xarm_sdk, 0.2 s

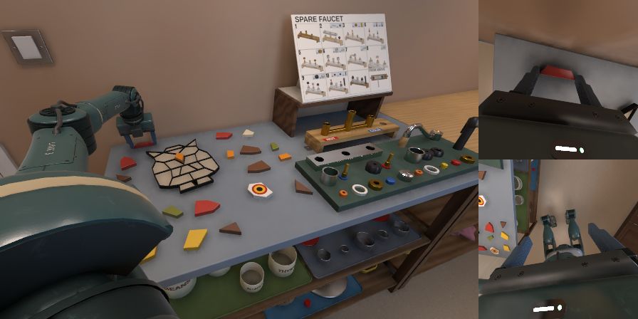R 349 -46 352, 0 0 -100, 0 -100 0, 110. L 345 821 20, 16 29 -94, 90 -44 2, 70. Base. Head 45 34. Camera 92 62 435, 58 58 -57, 71 -71 0
right.set_servo_cartesian([349.4, -46.1, 351.8, -180.0, 0.1, 0.0])
right.set_gripper_position(850)
left.set_servo_cartesian([344.5, 821.1, 19.7, 179.1, -19.3, 64.3])
left.set_gripper_position(544)
base.move(0.0, 0.0, 0.0)
head.move(45.0, 34.5)

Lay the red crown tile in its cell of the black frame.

left.set_servo_cartesian([344.5, 820.4, 30.2, 179.1, -19.3, 64.3])
left.set_gripper_position(514)
base.move(-0.2, 0.1, 0.0)
